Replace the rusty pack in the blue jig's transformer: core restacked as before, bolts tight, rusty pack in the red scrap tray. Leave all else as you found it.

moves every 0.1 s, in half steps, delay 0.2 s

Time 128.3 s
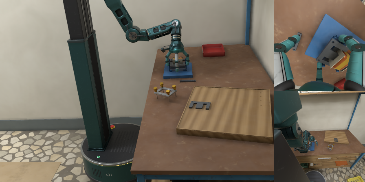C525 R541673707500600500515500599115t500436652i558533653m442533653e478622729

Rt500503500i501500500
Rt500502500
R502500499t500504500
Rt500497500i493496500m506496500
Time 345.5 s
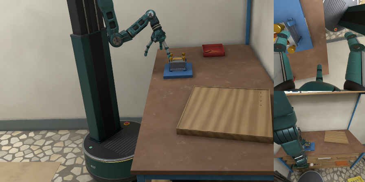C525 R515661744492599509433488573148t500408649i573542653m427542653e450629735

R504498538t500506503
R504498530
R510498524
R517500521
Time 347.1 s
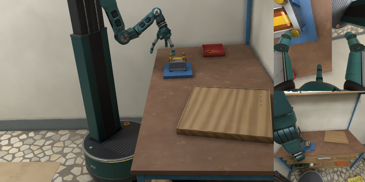C525 R524660751492599509433488573148t500411651i573542653m427542653e459627738

R479500499t500504501
R480500505t500506502
R482502509t500508503
R485500514t500511504
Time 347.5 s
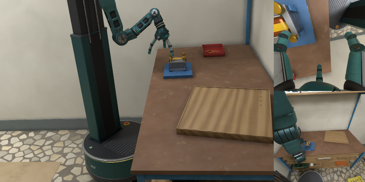C525 R520660750492599509434488574148t500407649i573542653m427542653e455628737

R487500522t500513505
R494500528t500514506
R504500530t500515506
R514500529t500512504
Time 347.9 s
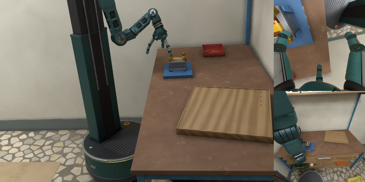C525 R517660752492599509435488575148t500412651i573542653m427542653e454628738

R521502521
R520500508t500496499
R517500498t500493498
R515498495t500493498
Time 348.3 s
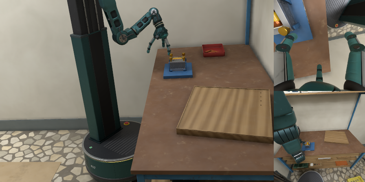C525 R520661756492599509434488574147t500423655i573542653m427542653e457627739

R513498491
R515500486t500493498
R510500479t500492497
R504500476t500491497
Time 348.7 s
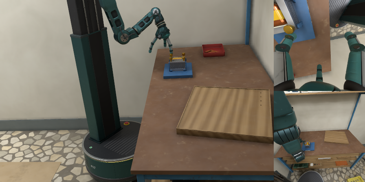C525 R523660755492599510433487573148t500421654i573542653m427542653e460627740

R495500476t500491497
R487500475t500493497
R482500482
R480500492t500501500
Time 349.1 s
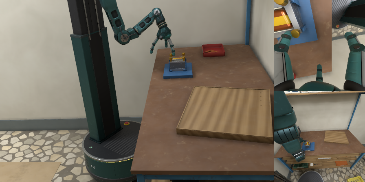C525 R523660751492599509433488573148t500411651i573542653m427542653e458627738

R482500500t500503501
R482500505t500504502
R483500511t500507503
R484500517t500509504
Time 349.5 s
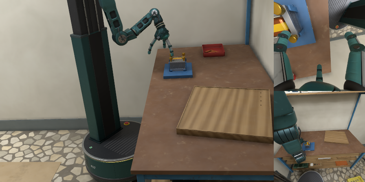C525 R520660750492599509434488574148t500408649i573542653m427542653e455628737

R488500521t500512505
R495500525t500514506
Rt500515506
Rt500513504
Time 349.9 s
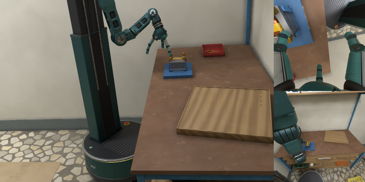C525 R517660752492599509435488575148t500411651i573542653m427542653e454628738

hold
Rt500498499
Rt500493498
Rt500493498
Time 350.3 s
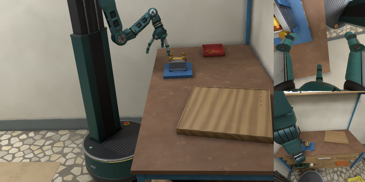C525 R518661754492599509434488574147t500423655i573542653m427542653e455628738

R498498496
Rt500495498
Rt500494498
Rt500493498
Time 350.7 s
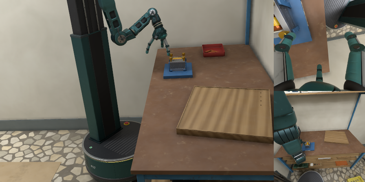C525 R517660754492599509433488574148t500420654i573542653m427542653e454628738

hold
R501500497t500492497
R504500503t500491497
R508500507t500491496
R514500511t500491496
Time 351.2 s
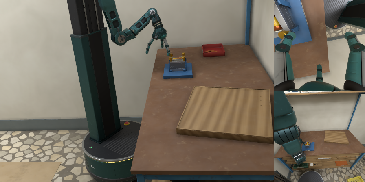C525 R517660754491599509433487574148t500418654i573542653m427542653e454628738

R520498508
R524498504
R526500498t500490496
R522500491
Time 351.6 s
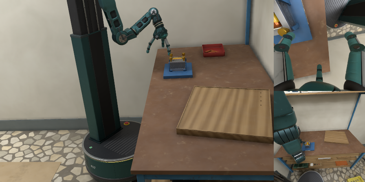C525 R519660756491599509434487574148t500419653i573542653m427542653e457627739

R521500483t500487495
R512500476t500487495
R504500476
R496500479t500497499
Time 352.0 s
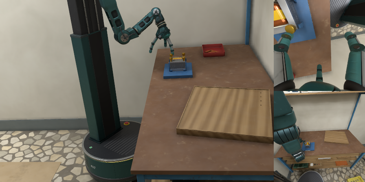C525 R523660754492599509433487573148t500409650i573542653m427542653e459627739

R492498484t500504502
R489500487t500508504
R487500491t500508503
R483500497t500507503
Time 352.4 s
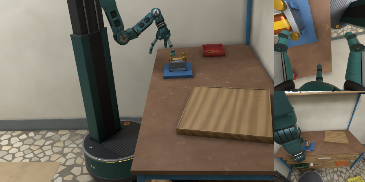C525 R522660750492599509434488574148t500409650i573542653m427542653e458627738

R479502502t500508503
R479500508t500509503
R481500516t500511504
R488500521t500511504
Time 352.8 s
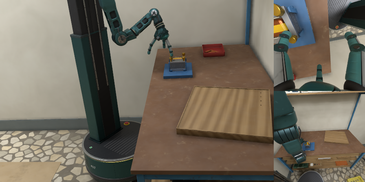C525 R519660749492599509434488574148t500410650i573542653m427542653e455628737

R496500527t500510503
R504500525t500507502
R511500521
R513502512t500496499
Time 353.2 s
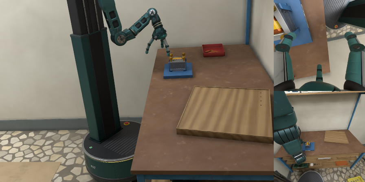C525 R517660754492599509434488574148t500422654i573542653m427542653e455628738

R515500508t500494498
R517500503t500494498
R517500498
R519500493t500493498
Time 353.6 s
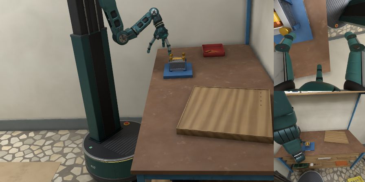C525 R520661756492599509434488574148t500421654i573542653m427542653e457627739

R519500484t500491497
R513500478t500489497
R505500475t500489496
R496500475t500489496
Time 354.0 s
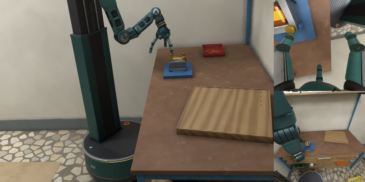C525 R523661754492599510433487573148t500420654i573542653m427542653e459627739

R488500477
R483500484
R482500491t500501500
R483500497t500503501
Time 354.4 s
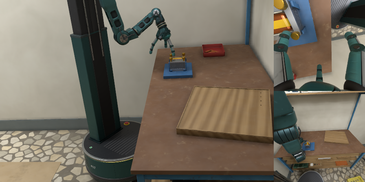C525 R522660750492599509433488573148t500408650i573542653m427542653e458627738

R481500503t500505502
R484500508t500507503
R485500514t500509504
R488500520t500511504
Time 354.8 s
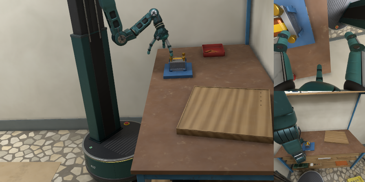C525 R519660750492599509434488574148t500407649i573542653m427542653e455628737

R495500525t500513505
R505500527t500513504
R513500525
R519502520
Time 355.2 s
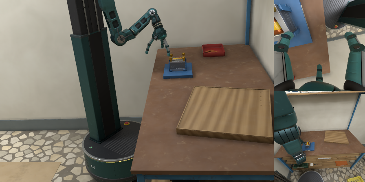C525 R517660753492599509435488575148t500418653i573542653m427542653e454628738

R518502509t500497500
R516500501t500494499
R515498495
R518498491t500494498
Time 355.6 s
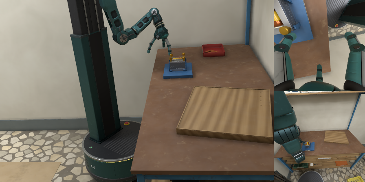C525 R520661756491599509434488574148t500421654i573542653m427542653e457627739

R518500487t500491497
R514500479t500489496
R505500475t500488496
R495500473t500488495
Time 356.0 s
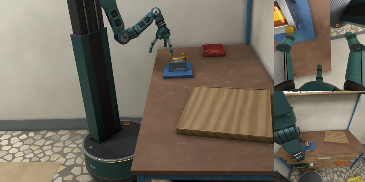C525 R523661754492599510433487573148t500422655i573542653m427542653e459627739

R487500475t500490496
R481500480
R481498489
R483500497t500503501
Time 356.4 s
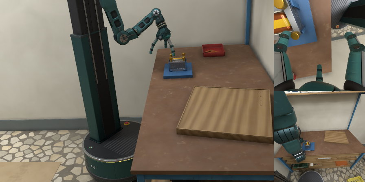C525 R522661750492599509433488573148t500408649i573542653m427542653e457627738

R484502504t500504502
R485500510t500506503
R486500516t500508503
R488500521t500511504
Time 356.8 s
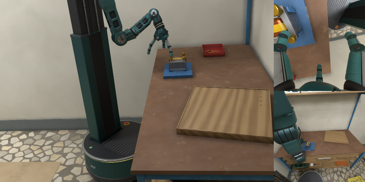C525 R519661750492599509434488574148t500407649i573542653m427542653e454628737

R495500525t500513505
R505500527t500513505
R513500525t500510504
R520500521t500507502
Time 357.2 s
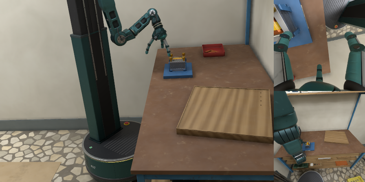C525 R516661753492599508436488576148t500416652i573542653m427542653e454628738

R521502510t500499500
R518500500t500495499
R514498493t500494498
R515498490
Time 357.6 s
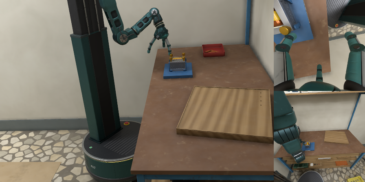C525 R521661756491599509434488574148t500422655i573542653m427542653e458627739

R517500485t500491497
R514500479t500488496
R505500475t500487496
R495500473t500487495
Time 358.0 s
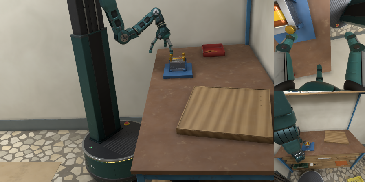C525 R523661754492599510433487573148t500422655i573542653m427542653e459627739

R487500473
R481500480
R482500491
R482500500t500504502
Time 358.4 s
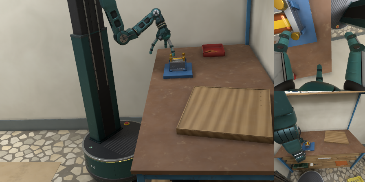C525 R522661749492599509433488573148t500409650i573542653m427542653e457627738

R483500506t500506503
R486500512t500508503
R486500516t500510504
R488500521t500512505
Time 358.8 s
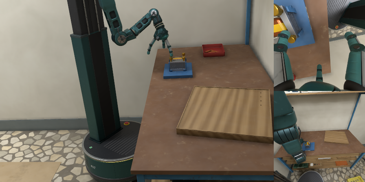C525 R519661750492599509434488574148t500407649i573542653m427542653e454628737

R495500525t500513505
R503500523t500513504
Rt500508502
Rt500501500
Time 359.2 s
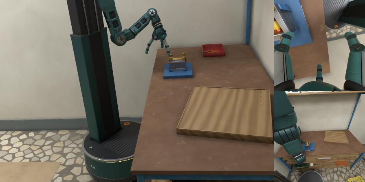C525 R517661753492599509435488575148t500419654i573542653m427542653e454628738

Rt500495499
Rt500494499
R502500504t500495499
R507500510
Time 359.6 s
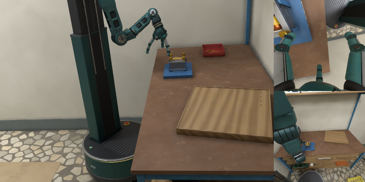C525 R517661754492599509434488574148t500419654i573542653m427542653e455628738

R514500511t500496498
R519500506
R520500499t500496498
R520500495t500494498
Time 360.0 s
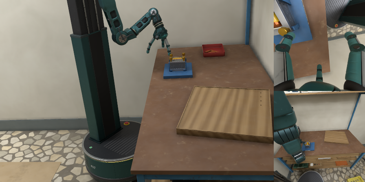C525 R519661756492599509434488574148t500419654i573542653m427542653e457627739

R519500488t500491497
R518500482t500489496
R511500477t500488495
R503500474t500487495
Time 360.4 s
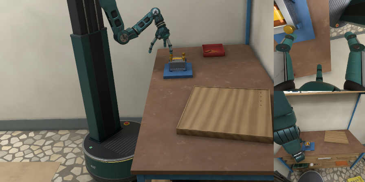C525 R523661755492599510433487573148t500421654i573542653m427542653e459627739

R493500472t500488495
R487500473t500489496
R482500482t500496498
R483500493t500501501
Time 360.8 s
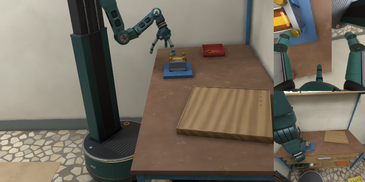C525 R523661750492599509433488573148t500408649i573542653m427542653e458627738

R482502500t500506503
R483502506t500508504
R486500512t500509504
R486500516t500511504
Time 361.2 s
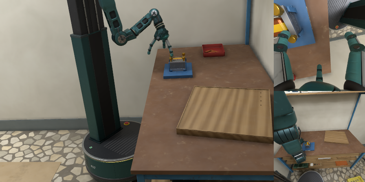C525 R519661750492599509434488574148t500407649i573542653m427542653e455628737

R488500521t500514505
R493500526t500515506
R504500530t500517506
R513500527t500513504
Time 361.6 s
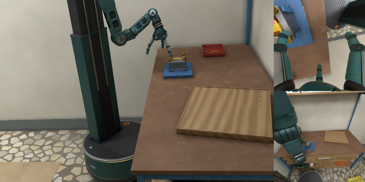C525 R517661752492599509435488575148t500413651i573542653m427542653e454628738

R520500517t500504501
R518500504t500494499
R516500496t500492498
R514500493t500493498
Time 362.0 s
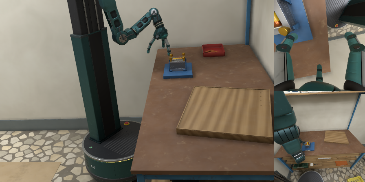C525 R520661756492599509434488574147t500422655i573542653m427542653e457627739

R517500489t500493497
R517500485t500490496
R515500481t500486495
R511502477t500482494
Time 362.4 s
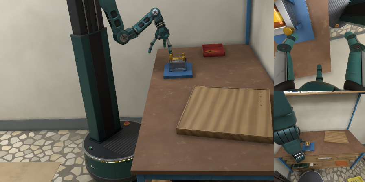C525 R522661755492599509434487574144t500427656i573542653m427542653e459627739

R502502472t500480493
R494502470t500476492
R487502471t500473490
R481504471t500471489
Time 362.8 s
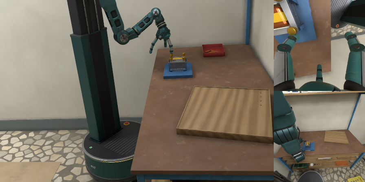C525 R523660753493599510431488572143t500429656i573542653m427542653e458627738

R478506473t500470488
R476508479t500471487
R479510484t500473487
R482512491t500478488
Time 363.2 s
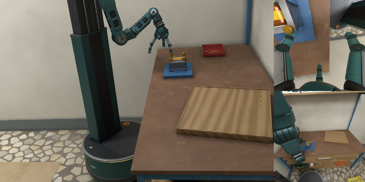C525 R520659753494599509429490570148t500416653i573542653m427542653e455628737

R488510495
R493508499t500486493
R501506502t500490495
R506504504t500493497
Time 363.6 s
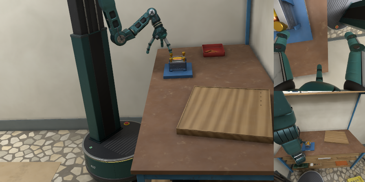C525 R518660755493599509430489571148t500406648i573542653m427542653e454628738

R513502503t500494497
R520498504t500495498
R526496498t500494497
R530496494t500497498
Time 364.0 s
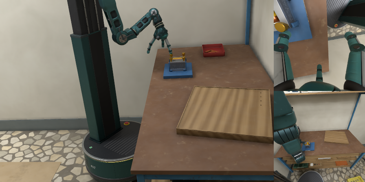C525 R520661757491599510432487572148t500408650i573542653m427542653e457627739

R533498495t500503501
R538498495t500510504
R542498495t500510505
R544498494
